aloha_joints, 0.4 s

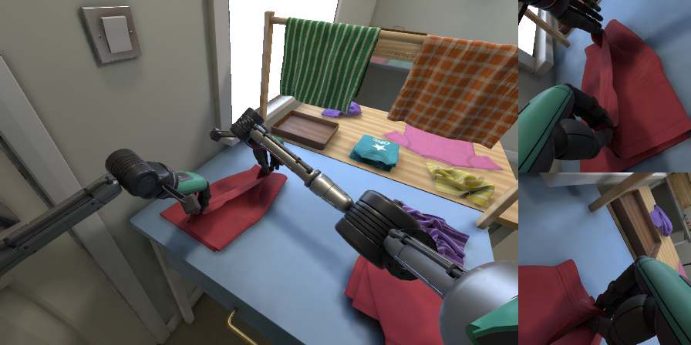R joints 62 19 -41 64 4 -92 50, 662 -271 838, -16 -23 -96, 82 -57 0, 0, tips 16 29 123, 21 45 124, 4 43 123, -12 47 122, -28 49 109. L joints 65 25 -65 94 51 -64 10, 542 -33 846, 5 4 -100, -63 77 -1, 0, tips 15 -50 122, 21 -64 125, 4 -62 127, -13 -55 122, -28 -57 109. Torso joints 222. Base. Head -20 32. Camera 151 -31 1281, 71 -29 -64, -34 -94 5
[1.141, 0.433, -1.136, 1.645, 0.886, -1.117, 0.166, 0.00, 0.015, -0.050, 0.122, 0.021, -0.064, 0.125, 0.004, -0.062, 0.127, -0.013, -0.055, 0.122, -0.028, -0.057, 0.109, 1.089, 0.328, -0.712, 1.113, 0.064, -1.610, 0.865, 0.00, 0.016, 0.029, 0.123, 0.021, 0.045, 0.124, 0.004, 0.043, 0.123, -0.012, 0.047, 0.122, -0.028, 0.049, 0.109, 0.222, 0.000, 0.000, 0.000, -0.351, 0.551]

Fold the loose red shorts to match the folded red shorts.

[1.139, 0.438, -1.135, 1.639, 0.888, -1.113, 0.158, 0.00, 0.021, -0.082, 0.100, 0.020, -0.042, 0.116, 0.005, -0.045, 0.119, -0.013, -0.055, 0.122, -0.028, -0.057, 0.109, 1.098, 0.316, -0.719, 1.090, 0.054, -1.604, 0.867, 0.00, 0.020, 0.068, 0.105, 0.018, 0.025, 0.113, 0.005, 0.035, 0.118, -0.012, 0.047, 0.122, -0.028, 0.050, 0.109, 0.222, 0.000, 0.000, 0.000, -0.350, 0.552]
